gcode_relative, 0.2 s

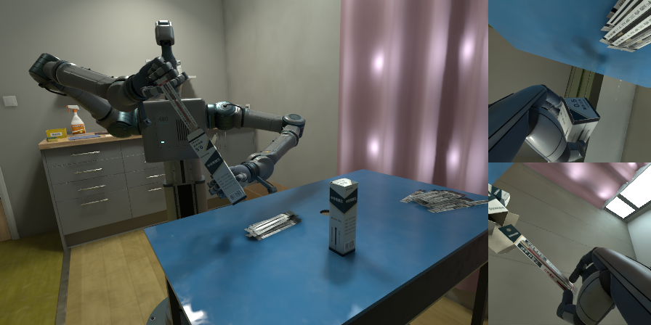R 639 32 391, 99 9 -11, -4 92 40, 0, tips 17 32 105, 18 61 105, 7 32 73, -8 29 66, -17 31 58. L 588 150 147, 91 -19 37, -1 88 47, 38, tips 16 -18 123, 21 -71 123, 4 -70 123, -12 -70 120, -28 -68 108. Camera 1237 88 357, -96 16 -23, 18 98 -6

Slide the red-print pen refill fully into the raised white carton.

T1 G91 G1 X0.9 Y3.4 Z-3.8 A0.6 B-0.3 C0.0 S0.0
T2 G91 G1 X0.0 Y0.0 Z0.0 A0.0 B0.0 C0.0 S22.8
